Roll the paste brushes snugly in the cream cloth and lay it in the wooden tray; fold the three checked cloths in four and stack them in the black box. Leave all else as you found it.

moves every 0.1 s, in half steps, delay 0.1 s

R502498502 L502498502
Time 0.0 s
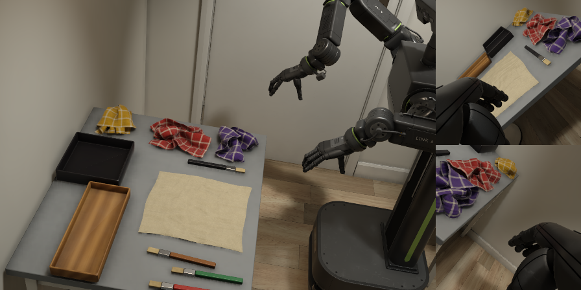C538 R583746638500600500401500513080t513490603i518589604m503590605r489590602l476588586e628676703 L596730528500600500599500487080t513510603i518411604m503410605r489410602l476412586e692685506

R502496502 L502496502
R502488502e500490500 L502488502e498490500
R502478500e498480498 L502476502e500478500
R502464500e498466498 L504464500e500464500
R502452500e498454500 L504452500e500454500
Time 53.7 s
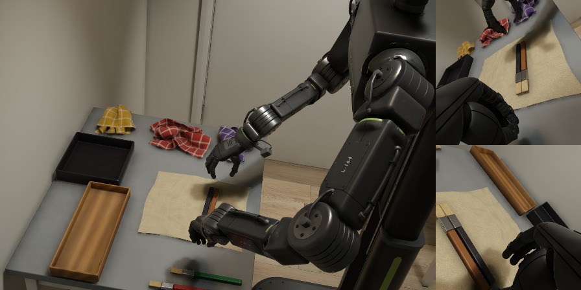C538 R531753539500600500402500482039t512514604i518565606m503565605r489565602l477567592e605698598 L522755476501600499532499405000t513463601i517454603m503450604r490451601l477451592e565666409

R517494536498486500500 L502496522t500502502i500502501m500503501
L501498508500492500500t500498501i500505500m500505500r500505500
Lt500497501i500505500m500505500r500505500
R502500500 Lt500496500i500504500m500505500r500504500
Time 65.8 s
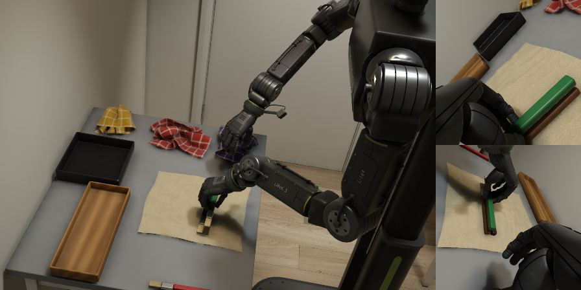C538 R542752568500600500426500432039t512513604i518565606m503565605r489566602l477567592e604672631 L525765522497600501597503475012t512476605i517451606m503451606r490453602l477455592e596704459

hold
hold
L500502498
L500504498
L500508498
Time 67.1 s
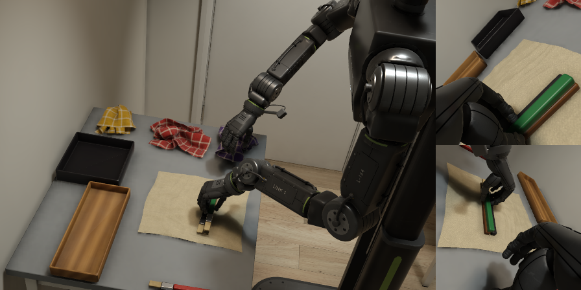C538 R542752568500600500426500432039t512513604i518565606m503565605r489566602l477567592e604672631 L524768522497600501597503475012t512476605i517451606m503451606r490453602l477455592e595704460

hold
Lt500490497i500505498r500501499
Lt500497499i500502499m500501499r500501500
Lt500501500i500499500m500499500r500499500l500499500
Lt500501500i500499500m500498500r500499500l500498500
Lt500501500i500498500m500498500r500498500l500497500
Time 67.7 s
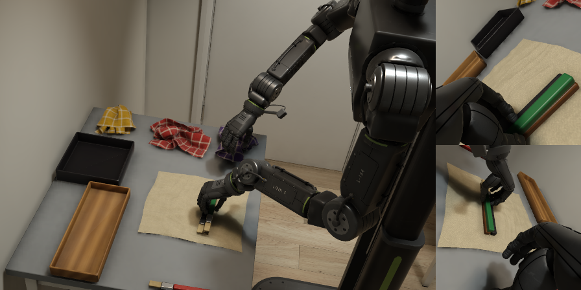C538 R542752568500600500426500432039t512513604i518565606m503565605r489566602l477567592e604672631 L524768522497600501597503475013t512477605i518450606m503451606r490452602l477455592e595704460

Lt500502500i500497500m500497500r500497500l500497500
Lt500504500i500494500m500493500r500493500l501494500
Lt500502500r500493500l499490500
Lt500500499l500491500
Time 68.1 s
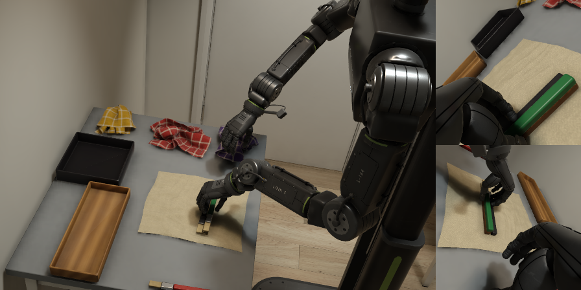C538 R542752568500600500426500432039t512513604i518565606m503565605r489566602l477567592e604672631 L524768522497600501597503475020t512479605i518446606m503447606r489448602l477451592e595704460

Lt500498499m500499500
Lr500499500
hold
hold
hold
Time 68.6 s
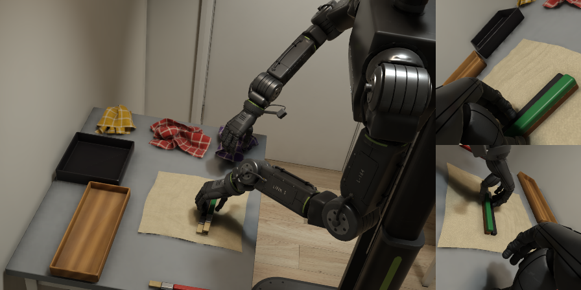C538 R542752568500600500426500432039t512513604i518565606m503565605r489566602l477567592e604672631 L524768522497600501597503475023t512479604i518443606m503443606r489443602l477442592e595704460

L500488498e495500493
L500476498e495498489
L502468498
L502466498
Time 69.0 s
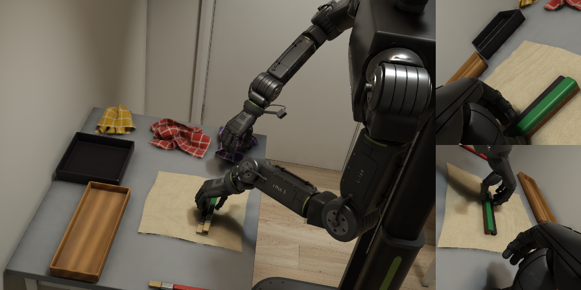C538 R542752568500600500426500432039t512513604i518565606m503565605r489566602l477567592e604672631 L524766522497600501597504475023t512479604i518443606m503443606r489443602l477442592e595704459

L502468498
L500470498500502500500r500499500l500499500
L499474492500512500500
L498478482500524500500t500501500i500499500m500499500r500499500l500498500
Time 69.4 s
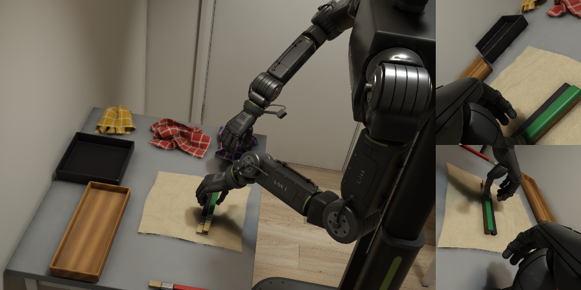C538 R542752568500600500426500432039t512513604i518565606m503565605r489566602l477567592e604672631 L524762522497600501597504475023t512479604i518443606m503443606r489443602l477442592e595703458

L495478467500534500500
L493480451500538500500i500499500r500499500
L490480435500540500500
L488482422500540500500t500501500i500499499m500499499r500498500l500499500
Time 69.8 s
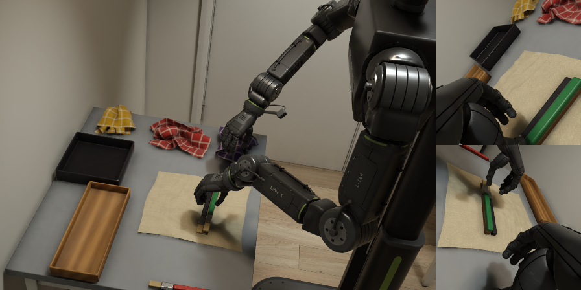C538 R542752568500600500426500432039t512513604i518565606m503565605r489566602l477567592e604672631 L523758517497600501591504458025t512479604i518442606m503442606r489442602l477440592e592702449

L487482412500540500500r500499500
L485484408500540500500t500502500i500498500m500498500r500499500l500498500
L485486404500542500500
L485488406500542500500r500499500
